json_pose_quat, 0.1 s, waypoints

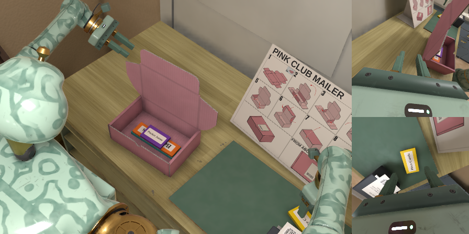R 505 -462 112, 0 1 -100, 90 -43 0, 71. L 611 282 181, 23 -83 -51, -96 -27 0, 30. Base. Camera -123 -482 1118, 50 38 -78, 61 -79 0
{"right": {"position": [0.505, -0.462, 0.112], "rotation": [0.005, -0.845, -0.534, -0.005], "gripper": 0.071}, "left": {"position": [0.611, 0.282, 0.181], "rotation": [0.300, 0.693, -0.523, 0.395], "gripper": 0.030}, "base": [0.000, 0.000, 0.000]}

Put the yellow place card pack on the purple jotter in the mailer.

{"right": {"position": [0.505, -0.462, 0.102], "rotation": [0.000, -0.840, -0.542, -0.006], "gripper": 0.068}, "left": {"position": [0.611, 0.281, 0.182], "rotation": [0.299, 0.695, -0.522, 0.395]}, "base": [0.000, 0.000, -0.001]}
